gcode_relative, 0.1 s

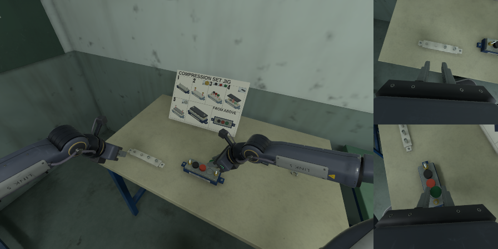R 463 -84 96, 35 47 -81, 80 -60 0, 27. L 444 284 156, 52 -17 -84, -30 -95 0, 28. Base. Camera 56 5 646, 76 4 -65, 5 -100 0

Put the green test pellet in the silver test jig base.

T1 G91 G1 X-0.9 Y1.0 Z-2.9 A0.0 B0.0 C0.0 S23.1
